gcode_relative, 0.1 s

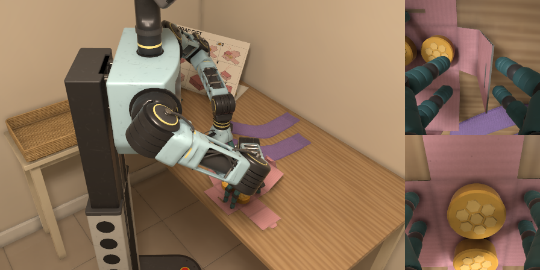R 345 71 15, 0 0 -100, -82 -57 0, 109, tips 18 -63 131, 19 62 132, -19 62 132, -19 -63 131. L 264 175 114, 0 0 -100, -58 81 0, 45, tips 18 31 131, 19 -31 131, -19 -31 131, -19 32 131. Base. Camera 140 -907 1032, 4 79 -61, 100 -4 3

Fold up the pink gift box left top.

T1 G91 G1 X-0.3 Y-0.4 Z1.1 A0.0 B0.0 C0.0 S103.7
T2 G91 G1 X-0.6 Y0.4 Z2.3 A-0.1 B-0.1 C0.0 S45.6
